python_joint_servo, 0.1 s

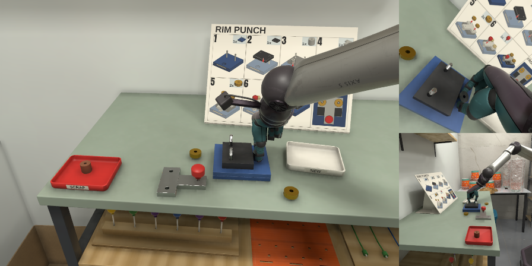R joints -4 66 43 72 93 -39 -109, 672 299 41, 0 0 -100, 99 16 0, 9, tips 15 30 124, 15 62 126, 7 45 63, -10 43 56, -22 42 51. Torso joints 705. Camera 57 288 444, 84 21 -50, 24 -97 -1
arm.servo_j([-0.071, 1.144, 0.752, 1.255, 1.617, -0.675, -1.894])
arm.gripper.move(0.009)
arm.move_thumb(0.015, 0.030, 0.124)
arm.move_index(0.015, 0.062, 0.126)
arm.move_middle(0.007, 0.045, 0.063)
arm.move_ring(-0.010, 0.043, 0.056)
arm.move_little(-0.022, 0.042, 0.051)
torso.move(0.705)

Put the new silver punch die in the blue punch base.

arm.servo_j([-0.076, 1.153, 0.740, 1.256, 1.596, -0.661, -1.868])
arm.gripper.move(0.000)
arm.move_thumb(0.016, 0.045, 0.119)
arm.move_index(0.018, 0.047, 0.121)
arm.move_ring(-0.010, 0.043, 0.055)
arm.move_little(-0.021, 0.041, 0.052)
